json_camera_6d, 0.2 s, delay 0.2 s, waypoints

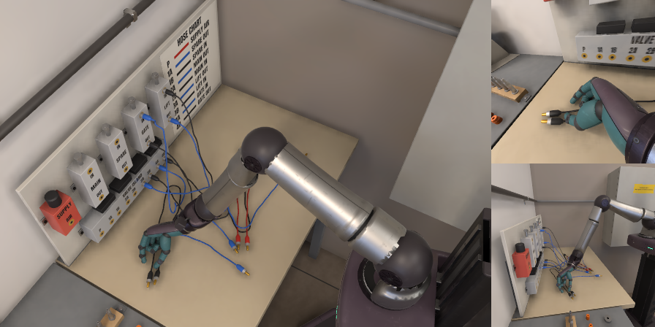R -263 271 1375, -29 94 19, -91 -33 25, 12, tips 15 28 124, 15 66 125, 6 44 74, -10 40 66, -21 39 60. Base. Camera 1280, 0 -59 -80
{"arm": {"position": [-0.263, 0.271, 1.375], "rotation": [-0.299, 0.101, -0.949, -0.910, -0.331, 0.252], "gripper": 0.012, "thumb": [0.015, 0.028, 0.124], "index": [0.015, 0.066, 0.125], "middle": [0.006, 0.044, 0.074], "ring": [-0.010, 0.040, 0.066], "little": [-0.021, 0.039, 0.060]}, "base": [0.000, 0.000, 0.000]}

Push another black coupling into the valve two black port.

{"arm": {"position": [-0.263, 0.272, 1.377], "rotation": [-0.300, 0.100, -0.949, -0.909, -0.331, 0.253], "gripper": 0.013, "thumb": [0.012, 0.027, 0.124], "index": [0.015, 0.066, 0.125], "middle": [0.007, 0.043, 0.073], "ring": [-0.010, 0.040, 0.066], "little": [-0.020, 0.039, 0.060]}, "base": [0.000, 0.000, 0.000]}
